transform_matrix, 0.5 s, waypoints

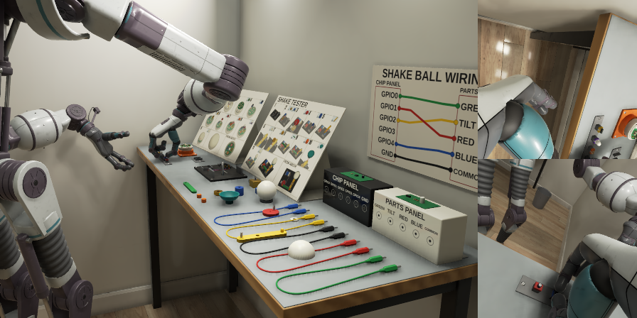R 569 -182 13, 1 0 -100, -52 85 -1, 0, tips 24 42 133, 27 67 136, 9 55 86. L 582 -16 33, -6 -99 -10, -24 -9 97, 119, tips 22 14 152, 30 -130 154, 6 -130 154. Base. Camera -1018 -940 424, 94 27 -23, 27 -96 0
right matrix: -0.852 -0.524 0.008 0.569 -0.524 0.852 -0.001 -0.182 -0.006 -0.006 -1.000 0.013; gripper: 0.000; thumb: 0.024 0.042 0.133; index: 0.027 0.067 0.136; middle: 0.009 0.055 0.086
left matrix: 0.968 -0.244 -0.061 0.582 -0.084 -0.085 -0.993 -0.016 0.237 0.966 -0.103 0.033; gripper: 0.119; thumb: 0.022 0.014 0.152; index: 0.030 -0.130 0.154; middle: 0.006 -0.130 0.154
base: 0.000 0.000 0.000

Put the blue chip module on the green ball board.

right matrix: -0.952 -0.307 -0.001 0.593 -0.307 0.952 0.002 -0.187 0.001 0.002 -1.000 0.058; thumb: 0.025 0.047 0.131; index: 0.028 0.061 0.133; middle: 0.009 0.055 0.079
left matrix: 0.968 -0.245 -0.061 0.582 -0.084 -0.085 -0.993 -0.017 0.238 0.966 -0.103 0.033
